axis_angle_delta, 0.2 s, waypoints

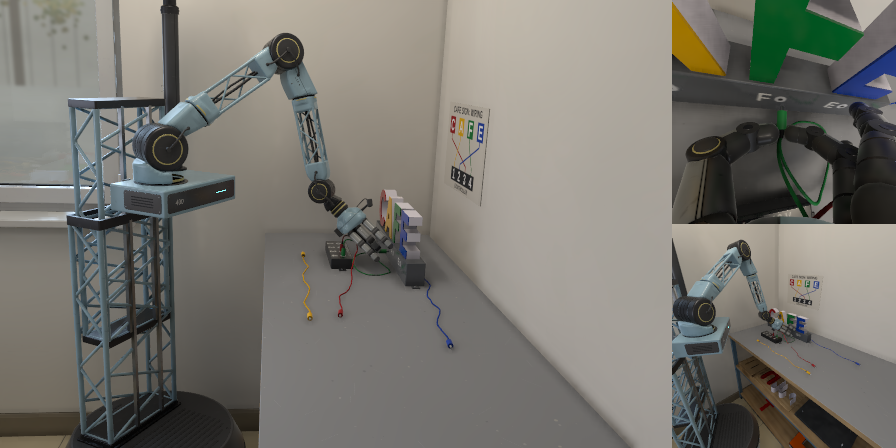R 624 411 54, 73 13 -67, 42 -86 29, 5, tips 0 -18 159, 30 94 177, 0 10 161, -30 93 176. Base. Camera 1334 -1477 630, -41 88 -24, 90 43 4

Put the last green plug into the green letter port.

position: 0.6 0.4 -0.4; rotation: -0.02 -0.76 -0.65 0.1; gripper: 0.0; thumb: 0.0 0.9 -0.5; index: 0.0 -0.1 0.0; middle: 0.0 -1.4 -0.8; ring: 0.0 0.0 0.1
base: 0.0 0.0 0.0
